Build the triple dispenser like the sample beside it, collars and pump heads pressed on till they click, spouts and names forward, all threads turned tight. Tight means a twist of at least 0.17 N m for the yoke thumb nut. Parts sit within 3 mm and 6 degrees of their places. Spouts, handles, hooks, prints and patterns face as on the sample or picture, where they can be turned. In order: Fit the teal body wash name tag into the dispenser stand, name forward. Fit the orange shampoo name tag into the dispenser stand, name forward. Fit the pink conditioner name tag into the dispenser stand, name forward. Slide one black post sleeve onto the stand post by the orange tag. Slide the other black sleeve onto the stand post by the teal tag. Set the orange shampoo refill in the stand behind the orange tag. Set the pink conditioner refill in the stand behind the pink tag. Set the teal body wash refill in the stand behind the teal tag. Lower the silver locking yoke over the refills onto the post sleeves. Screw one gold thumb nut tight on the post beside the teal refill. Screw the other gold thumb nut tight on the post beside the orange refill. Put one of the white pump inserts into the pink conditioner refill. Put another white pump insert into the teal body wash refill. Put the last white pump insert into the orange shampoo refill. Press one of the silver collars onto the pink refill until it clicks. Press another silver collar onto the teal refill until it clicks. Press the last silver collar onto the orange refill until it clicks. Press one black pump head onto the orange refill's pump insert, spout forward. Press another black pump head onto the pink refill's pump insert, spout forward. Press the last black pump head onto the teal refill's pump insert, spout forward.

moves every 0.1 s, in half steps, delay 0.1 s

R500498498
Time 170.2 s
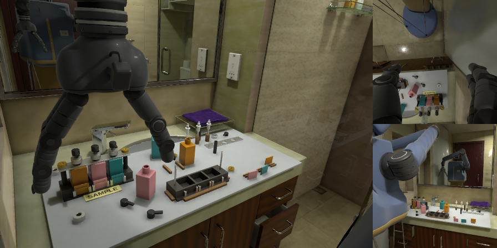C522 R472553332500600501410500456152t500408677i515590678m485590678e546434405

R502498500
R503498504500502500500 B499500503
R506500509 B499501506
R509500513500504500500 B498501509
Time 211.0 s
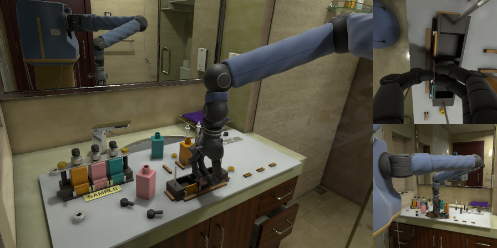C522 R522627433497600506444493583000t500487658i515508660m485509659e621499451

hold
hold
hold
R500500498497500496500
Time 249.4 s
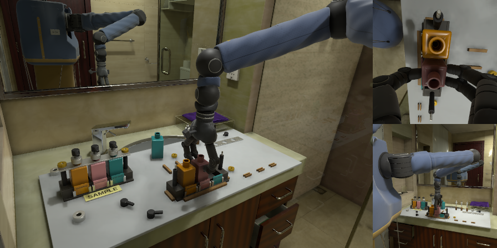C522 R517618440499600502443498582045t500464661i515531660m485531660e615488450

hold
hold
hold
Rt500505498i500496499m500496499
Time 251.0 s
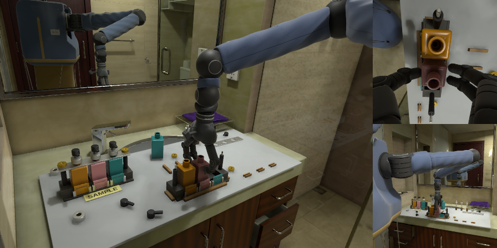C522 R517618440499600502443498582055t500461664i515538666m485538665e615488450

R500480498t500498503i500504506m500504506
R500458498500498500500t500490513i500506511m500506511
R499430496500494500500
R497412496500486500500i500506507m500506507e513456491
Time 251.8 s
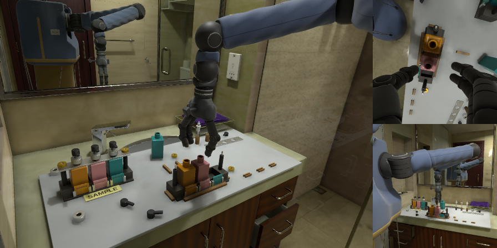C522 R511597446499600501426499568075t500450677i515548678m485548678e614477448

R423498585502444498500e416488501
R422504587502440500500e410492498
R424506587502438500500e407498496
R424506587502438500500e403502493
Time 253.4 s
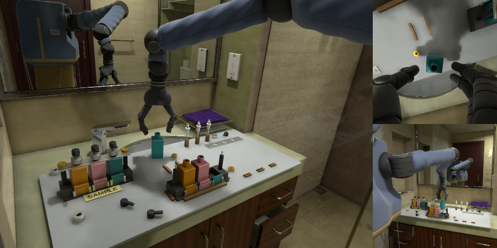C522 R474605489501600500402501481075t500451677i515548678m485548678e566480444

R501510496t500505494i500495495m500495495
R501524496
R501538496t500505493i500494493m500494493
R500544498t500505492i500495492m500495492
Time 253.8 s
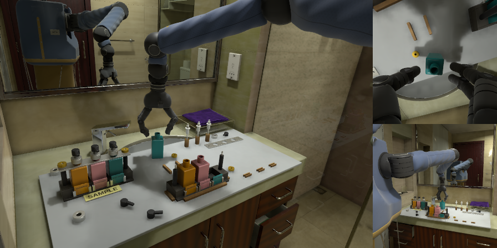C522 R474610489501600500402501481064t500456671i515542673m485542673e566483444

R500544498t500505493i500496493m500496493
R499538496t500503495i500496493m500496493e493554506
R499526496t500502497i500496493m500496493
R502518498i500496494m500496494
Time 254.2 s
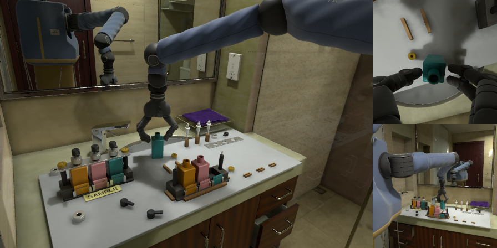C522 R474619489501600500402501481052t500461663i515536664m485536663e565491445

R500506498t500502497i500496497m500496497
Rt500502496i500496499m500496499
Rt500503497i500495500m500495500
R501496496t500501502i500499500m500499500
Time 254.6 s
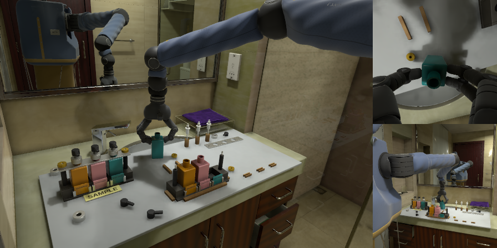C522 R473620489501600500402501481047t500462660i515532660m485532660e565492445

R503492495t500505502i500497499m500497499
R510480490500496500500t500510499i500495497m500495497
R521464482500486500500t500511497i500493497m500494497
R546448464500462500500t500510496i500491497m500492498
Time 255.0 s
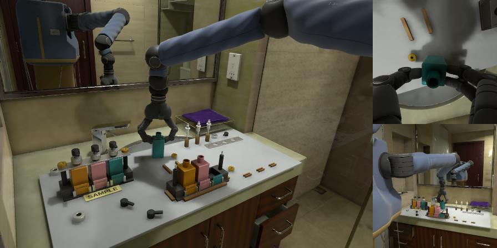C522 R476617487501600500403501477045t500464663i515531660m485531660e569489446

R567436448498436498500t500510494m500492498
R576440440498420498500
R570450443496416499500e570462504
R567456446496414499500e566472503
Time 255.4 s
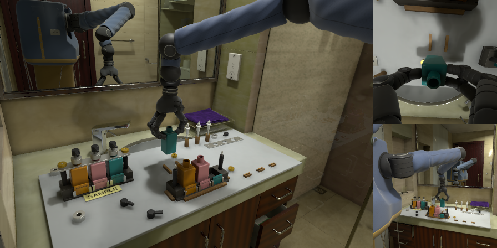C522 R490606476501600500428501431045t500464661i515531660m485531660e586477447

R561460451496416499500
R560458451496416499500
R561458451496416499500
R565456448496414499500e565482497
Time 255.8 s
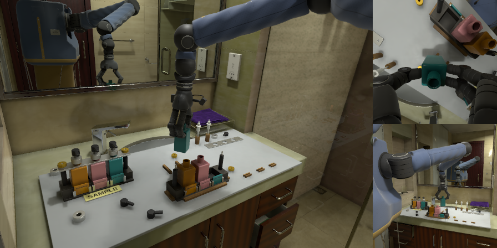C522 R503599467502600498480499402045t500464661i515531660m485531660e601470447

R567456446496414499500e573492497
R574458442496416501500e574486493
R578464439496420501500e577480488
R578490439496438499500e567492490
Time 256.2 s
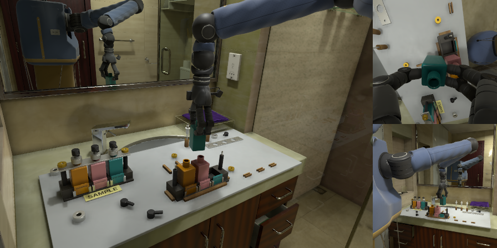C522 R519591455502600498540497409045t500464661i515531660m485531660e618466445

R569524445496460499500e555516497
R545560462498482498500e530536506
R524580479e502544512
R508572490e499554515
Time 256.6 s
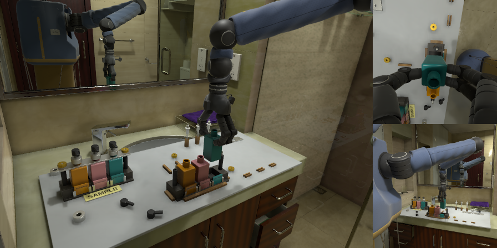C522 R529602447503600497557495418045t500464661i515531660m485531660e625471446

R501544496e507556513
R503516495
R501500496
hold
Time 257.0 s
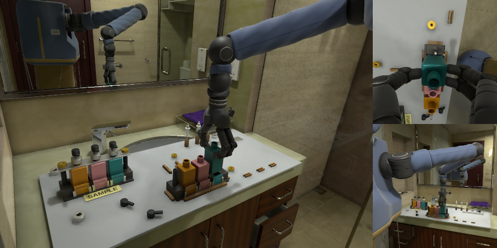C522 R530608447504600496556495417045t500464661i515531660m485531660e626478447

hold
hold
hold
R501504496504500501500
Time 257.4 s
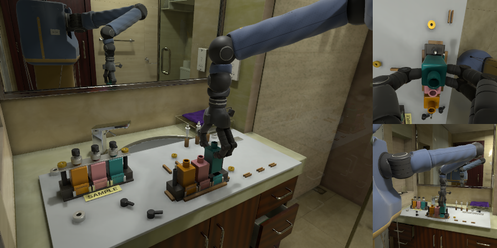C522 R530608447504600496556495417045t500464661i515531660m485531660e625478447

R501514494507500505500
R501522494
R502524498
R500526498
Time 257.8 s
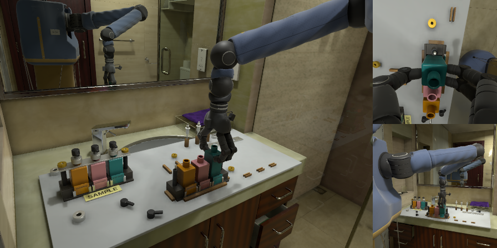C522 R530613447502600499556499417045t500464661i515531660m485531660e626480448

R498526498e501534506
R499520496e505536505
R502512498e505530503
Re502516502
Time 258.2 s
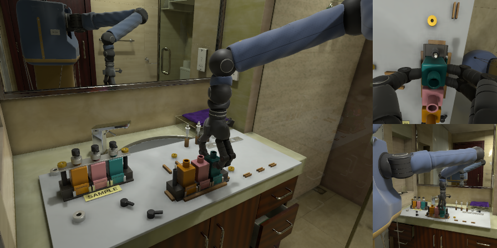C522 R530618447502600499556498417045t500464660i515531660m485531660e626486449

R499498496
hold
hold
Rt500507497i500494498m500494498
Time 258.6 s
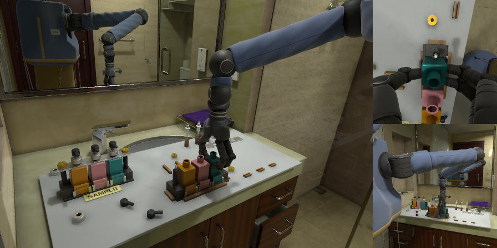C522 R530618447501600499556499417045t500464660i515531660m485531660e626487449

Rt500503499i500498499m500498499
Rt500500501i500501500m500501500
Rt500499502i500502500m500502500
Rt500497506i500503501m500503501
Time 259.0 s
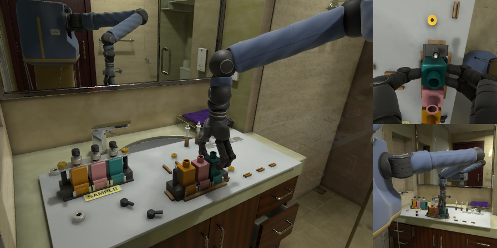C522 R530618447501600499556499417048t500462661i515532660m485532660e626487449

Rt500497506i500503502m500503502
Ri500503502
Rt500501499i500504505m500504505
Ri500503504
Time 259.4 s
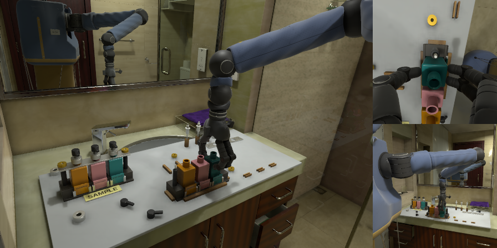C522 R530619447501600499556499417054t500460667i515536663m485536663e626487449

hold
Rt500500499
hold
hold
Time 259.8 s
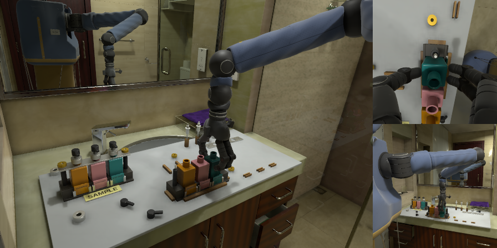C522 R530619447501600499556499417055t500461665i515538665m485538666e626487449

R500478498t500502497i500496495m500496495
R500458498t500505494i500495495m500495495
R499432496m500495496
R500420500t500502500i500501501m500500501
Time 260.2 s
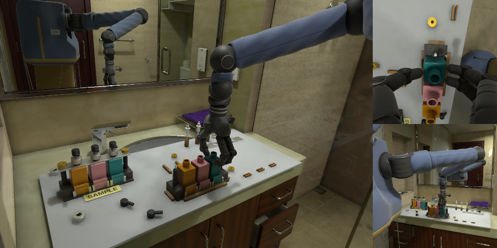C522 R530611447501600499556499417046t500465660i515534661m485534661e628484448

R509434523t500503501i500497499m500497499
R521464551t500509498i500491496m500492496
R529494582t500500499i500501500m500501500e522502496
R535512603t500498499i500502500m500502500e520510498
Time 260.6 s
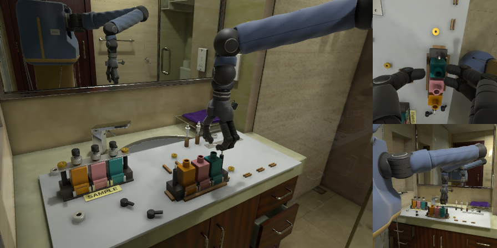C522 R533603457501600499556499417036t500471659i515529659m485529659e633481447

R539522611502502500500e516512499
R540524608
R540524606
R540524608
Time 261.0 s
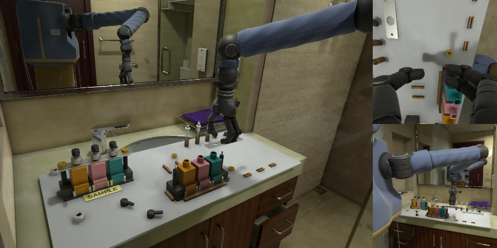C522 R541608481501600499556498417044t500467659i515533660m485533660e636484447

R538526607504502501500e489520506
R538526609e483514506
R538526607
R540528608
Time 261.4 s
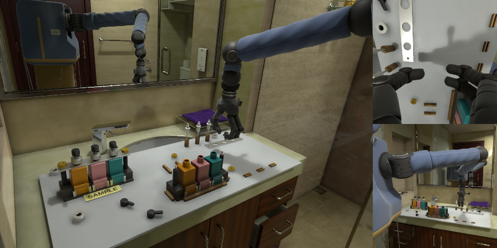C522 R549614504501600499555499416044t500466659i515533660m485533660e632487448

R540526608502502500500
R540528606
R536530597e449546512
R529530582e451554512
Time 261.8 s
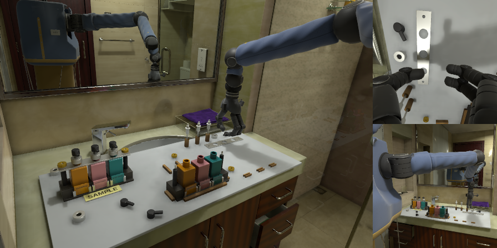C522 R557621526501600498554498416044t500466659i515533660m485533660e623493450

R519528553e463548509
R509522525e477536507
R503512505504500499500
hold
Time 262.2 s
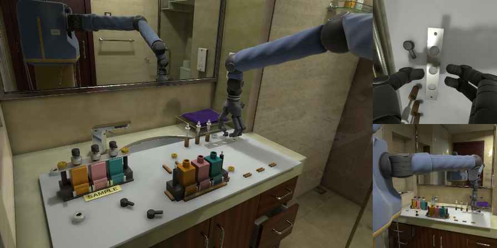C522 R560626534501600499554499416044t500466659i515533660m485533660e619499451

hold
hold
hold
hold
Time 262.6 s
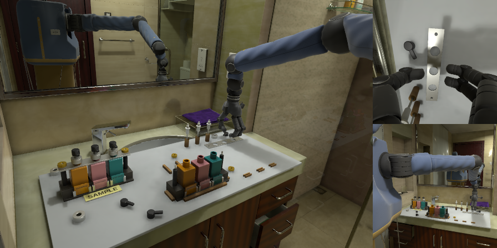C522 R560626534501600500554499416044t500466659i515533660m485533660e620499451

R499496496
hold
R499496496
hold
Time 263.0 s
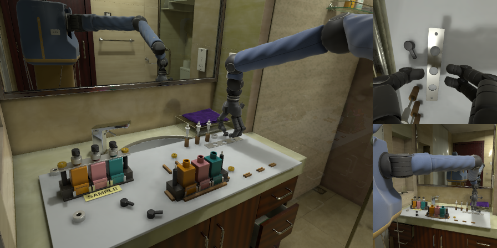C522 R559626534501600500554499416044t500466659i515533660m485533660e620499451

hold
R501512496
R501528496
R501540496
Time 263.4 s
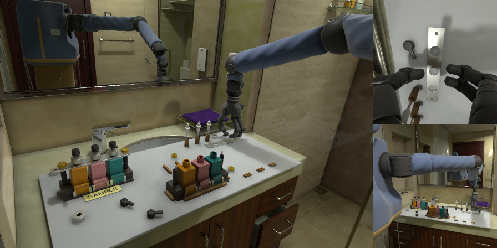C522 R560630534501600500554499416044t500466659i515533660m485533660e619501451

R499540496
R501534496
R502520498
R501506496
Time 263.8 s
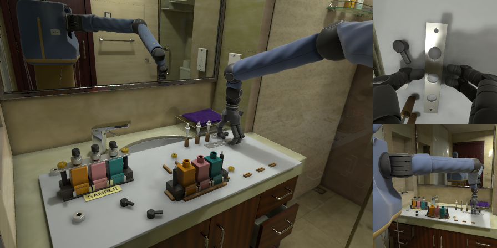C522 R560637534501600500554499416044t500466659i515533660m485533660e617505451

hold
R499498496
hold
hold
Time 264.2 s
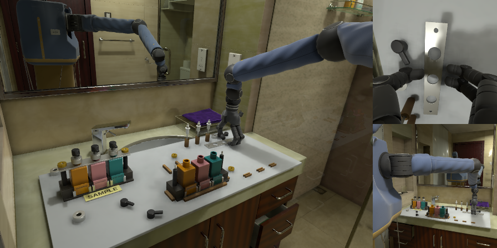C522 R560637534501600500554499416044t500467659i515533660m485533660e617506451

R500500498t500499500
hold
R499502496m500500501
Rt500499500
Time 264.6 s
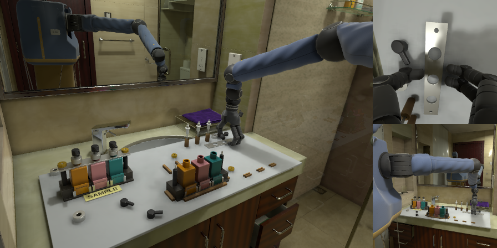C522 R560638534501600500554499416044t500466658i515533659m485533659e617506451

Ri500500501
hold
R499500496t500505500i500496501m500496501
R499496496t500506501
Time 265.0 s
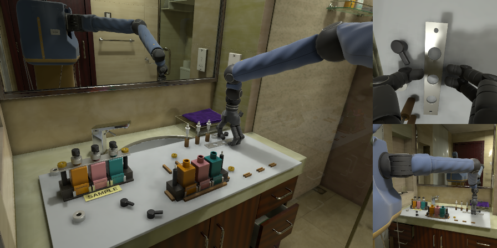C522 R560638534501600500554499416043t500467658i515532660m485532660e617506451

R500492498t500506500i500495500m500495500
Rt500504500i500495500m500495500
Ri500495500m500495500
Rt500498500i500499500m500499500
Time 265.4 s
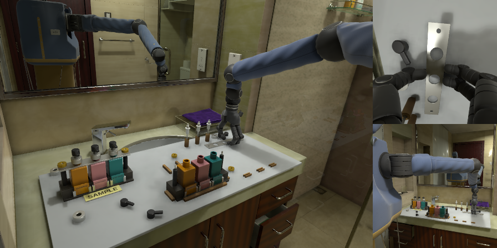C522 R559637534501600500554499416033t500471659i515527660m485527660e617505451

Rt500501498i500498499m500498499
Ri500499499m500499499
Rt500504499i500497499m500497499
Rt500504499
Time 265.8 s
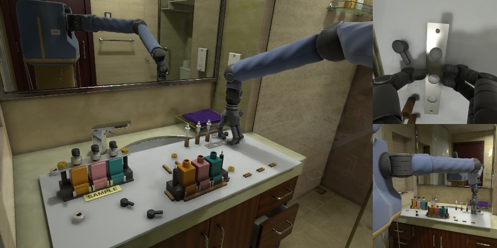C522 R559637534501600500554499416033t500471658i515526660m485526660e617505451

hold
Rt500504498i500497499m500496499
Rt500505498i500496499
hold
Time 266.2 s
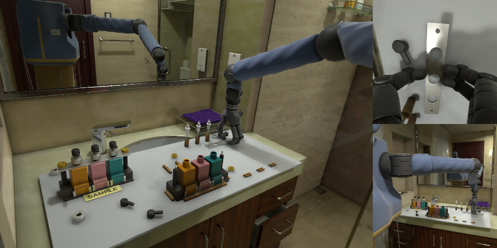C522 R559637534501600500554499416032t500471659i515526660m485526660e617505451

hold
R499488496t500507497i500495498m500495498
R498476492
R494460479t500508497i500494498m500494498
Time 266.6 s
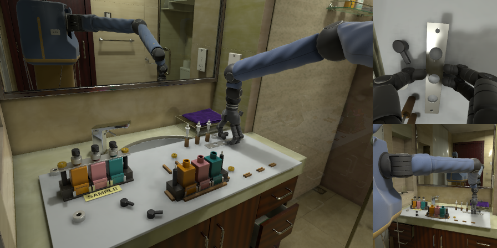C522 R559635534501600500554499416032t500471659i515526660m485526660e618504451

R486448462
R472442434t500509496i500493497m500493497
R459442406
R453448391t500510496i500492497m500491497e535474493
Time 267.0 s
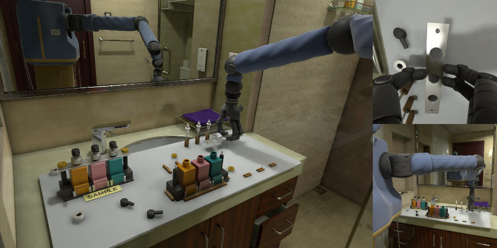C522 R554625521501600501554500416032t500472659i515526660m485526660e628498450

R453454387e527474492
R450458386498498500500t500511495i500491497
R452458385
R450456386t500512494i500491496m500490496
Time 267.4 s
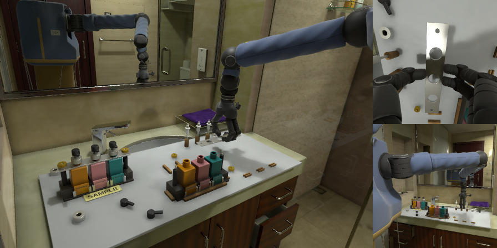C522 R545616498501600502555501416032t500471659i515526660m485526661e634493448

R450456384e498482498
R450456384t500513493i500490496m500489495
R450458384498498500500
R450458386
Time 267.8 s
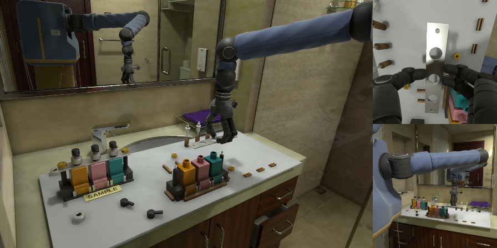C522 R535608475500600502555502417032t500472659i515526660m485525661e635489447

R450458386t500515492i500489495e470482504
R452462385496498499500i500488495m500488494e464480505
R453468387e462482506
R458486402e456472503
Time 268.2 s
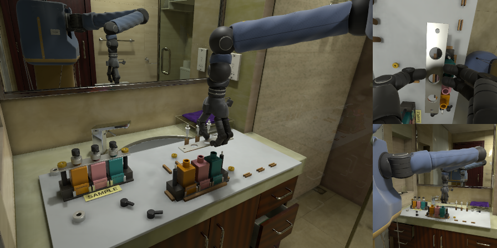C522 R525600451500600502556501417032t500472659i515526660m485525660e628484448

R468502425t500516491i500487494m500487494e455472501
R481514455
R492518479
R499512496
